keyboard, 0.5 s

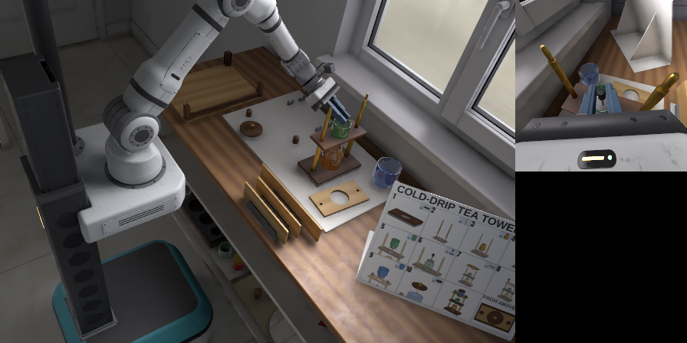R 367 897 1129, 73 50 -47, -54 0 -84, 15. Base. Camera 1884, 8 71 69, 99 -11 0

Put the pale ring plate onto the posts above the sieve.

> a2 r3 w1 z14
